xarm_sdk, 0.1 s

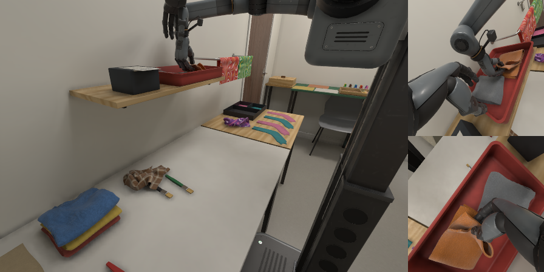R 623 -93 1235, -5 -71 -71, 4 70 -71, 0, tips 16 42 122, 24 58 125, 6 57 125, -13 51 121. L 565 86 1353, 15 -10 -98, -80 58 -18, 58, tips 17 -9 124, 27 -84 125, 6 -84 125, -16 -84 121. Base. Camera 85 688 1317, 46 -77 -43, -85 -52 2
right.set_servo_cartesian([622.7, -93.2, 1234.9, -134.9, 0.0, 176.4])
right.set_gripper_position(0)
right.move_thumb(15.6, 42.1, 121.9)
right.move_index(24.5, 58.0, 124.8)
right.move_middle(5.6, 57.3, 124.8)
right.move_ring(-13.0, 51.5, 121.0)
left.set_servo_cartesian([565.2, 85.7, 1353.4, -169.6, 0.1, -125.9])
left.set_gripper_position(514)
left.move_thumb(16.9, -9.3, 123.8)
left.move_index(26.9, -83.9, 124.7)
left.move_middle(5.6, -83.9, 124.7)
left.move_ring(-15.9, -83.7, 121.3)
base.move(0.0, 0.0, 0.0)

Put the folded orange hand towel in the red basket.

right.set_servo_cartesian([622.2, -92.6, 1235.3, -134.8, 0.0, 176.4])
right.set_gripper_position(254)
right.move_thumb(16.6, 17.1, 123.9)
right.move_index(26.5, 76.0, 124.8)
right.move_middle(5.6, 75.3, 124.8)
right.move_ring(-15.0, 77.5, 122.0)
left.set_servo_cartesian([556.1, 98.8, 1356.3, -169.2, 0.1, -125.9])
left.set_gripper_position(518)
left.move_thumb(16.8, -9.4, 123.8)
left.move_index(27.0, -84.7, 124.6)
left.move_middle(5.6, -84.3, 124.4)
left.move_ring(-16.0, -83.9, 121.3)
base.move(0.1, 0.0, 0.0)
